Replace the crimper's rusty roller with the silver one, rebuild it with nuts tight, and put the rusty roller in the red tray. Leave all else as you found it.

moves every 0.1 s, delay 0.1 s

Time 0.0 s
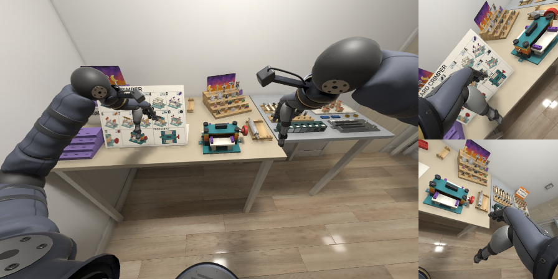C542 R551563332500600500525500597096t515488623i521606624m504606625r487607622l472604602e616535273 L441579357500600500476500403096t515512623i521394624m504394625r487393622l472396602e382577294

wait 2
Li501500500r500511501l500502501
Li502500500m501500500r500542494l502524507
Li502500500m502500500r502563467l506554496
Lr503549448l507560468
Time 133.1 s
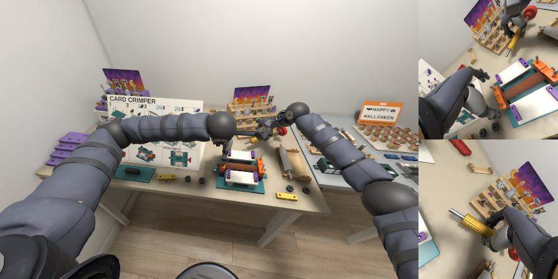C542 R566616380506600502463500593021t515529624i524565625m506565625r490542556l478542551e602580284 L514598342500600500486500401084t515503624i524404625m506403625r490460566l479461559e432565328

R499507499
hold
R499496499
hold
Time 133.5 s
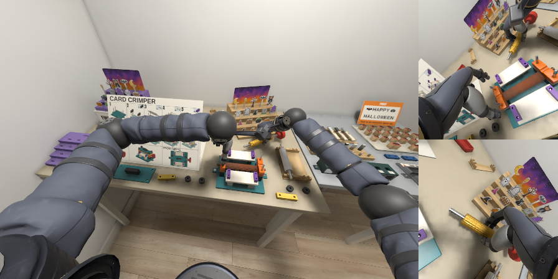C542 R566618380506600503463500593021t515529624i524565625m506565625r490542556l478542551e601581283 L514598342500600500486500401084t515503624i524404625m506403625r490460566l479461559e432565328

hold
hold
R500496499
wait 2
R499497499
hold
Rt504529489m499486495r499501500
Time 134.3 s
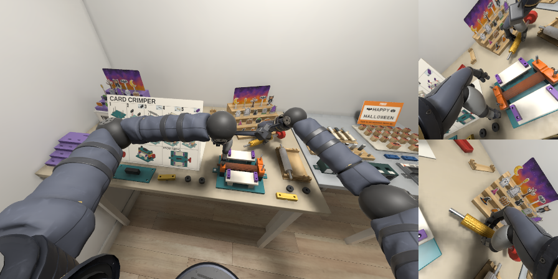C542 R566618380506600503463500593021t515529624i524565625m506565625r490542556l478542551e601581283 L514598342500600500486500401084t515503624i524404625m506403625r490460566l479461559e432565328

R499502499500500499500t504527490i498486496m500487495 L500504499
R499508498t504525490i498487496 L499510499
R499511498501500499500t503525491m500488495 L499515499
R500510499t503524491i498488496 L499515499
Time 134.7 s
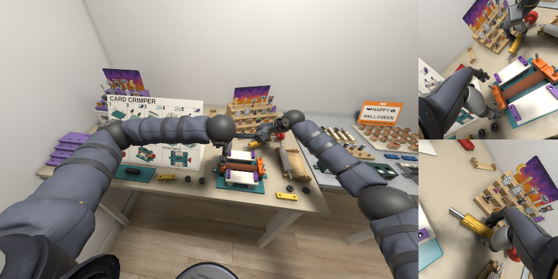C542 R566621380508600503463500593021t516529624i524565625m507565625r490543556l478542551e601583283 L514602342500600500486500401084t515503624i524404625m506403625r490460566l479461559e431567328

R500508499t502523492m499489496e500501499 L500515499e498505500
R499507499t502521493i498489497m499490496 L500515499e498504499
R500503500t501510498i499495499m499495499 L499514499
Rt500499500i501500500m500501500 L499513499t500498500i500501500m500502500
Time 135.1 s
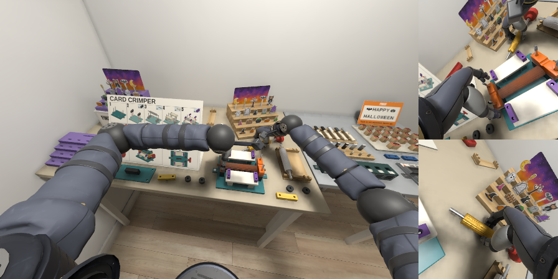C542 R566625380508600504463499593022t516528624i524565625m507565625r490543556l478542551e601584282 L514609342500600500486500401084t515503624i524404625m506403625r490460566l479461559e430570327

R500500499t500498500i500502500m500502500 L500510500t500495500i500505500m500505500
Rt500498500i500503500m501503500 Lt500495500m500505500
Rt500497500i500504500m500504500 Lt500495500i500505500m500505500
Rt500492500i500507500m500507500r500499502l500499501 L500499499t500495500i500505500m500505500
